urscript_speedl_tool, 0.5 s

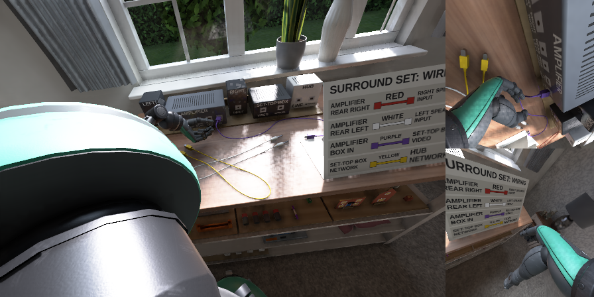R 393 259 178, 0 100 0, 78 0 63, 96, tips 15 -12 123, 21 106 124, 4 106 125, -13 107 122, -28 104 102. L -104 437 578, 91 16 39, 18 -98 -1, 22, tips 15 -28 124, 23 -65 125, 7 -66 125, -10 -40 66, -22 -39 59. Base. Head 52 40. Camera 517, -8 70 71, 99 12 0

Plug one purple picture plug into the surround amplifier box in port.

speedl(in_tool([0.000, 0.000, 0.000, 0.00, 0.00, 0.00]), a=5) # right
rq_move(0) # right
set_thumb([0.000, 0.000, 0.000]) # right
set_index([0.000, 0.000, 0.000]) # right
set_middle([0.000, 0.000, 0.000]) # right
set_ring([0.000, 0.000, 0.000]) # right
set_little([0.000, 0.000, 0.000]) # right
speedl(in_tool([0.030, -0.013, 0.019, -0.06, -0.08, -0.01]), a=5) # left
rq_move(194) # left
set_thumb([0.000, 0.000, 0.000]) # left
set_index([0.000, 0.000, 0.000]) # left
set_middle([0.000, 0.000, 0.000]) # left
set_ring([0.000, 0.000, 0.000]) # left
set_little([0.000, 0.000, 0.000]) # left
set_base([0.000, 0.000, 0.000])
set_head([0.00, 0.00])
